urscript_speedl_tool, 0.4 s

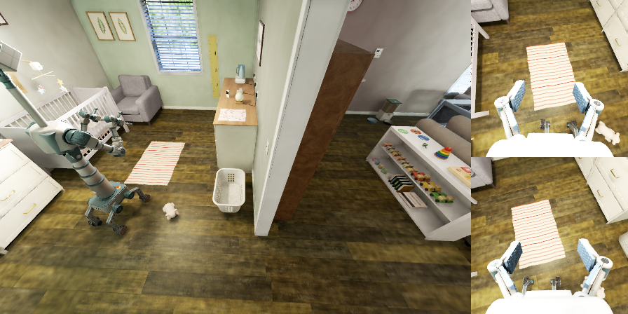R -1145 989 1537, 18 70 69, 96 2 -26, 96. L -1431 993 1618, 19 71 68, 97 -1 -26, 85. Base. Camera 1233, 1 69 72, 100 -1 0

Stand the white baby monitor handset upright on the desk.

speedl(in_tool([0.000, 0.000, 0.000, 0.00, 0.00, 0.00]), a=5) # right
rq_move(0) # right
speedl(in_tool([0.000, 0.000, 0.000, 0.00, 0.00, 0.00]), a=5) # left
rq_move(30) # left
set_base([0.248, 0.051, -0.401])
